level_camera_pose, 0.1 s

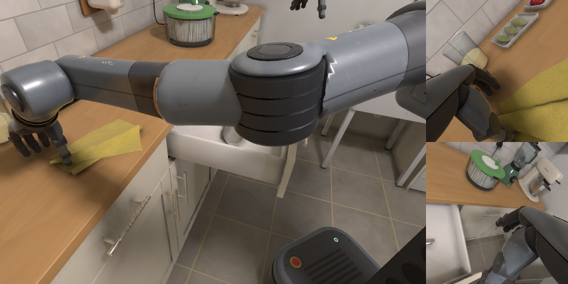R 307 177 875, 0 100 0, -44 0 90, 96, tips 17 -13 122, 29 106 124, 6 107 125, -18 107 121. L -343 385 412, 0 100 1, 86 1 -51, 73, tips 17 -1 124, 28 -92 125, 6 -90 125, -17 -93 121. Camera 570, 2 64 77, 100 -3 0
R577544469500600500456500590096t500500500i500500500m500500500r500500500 L414596353500600501586501449073t500500500i500500500m500500500r500500500

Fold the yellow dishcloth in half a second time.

L412597354493600505585508449075i500499500m500497500
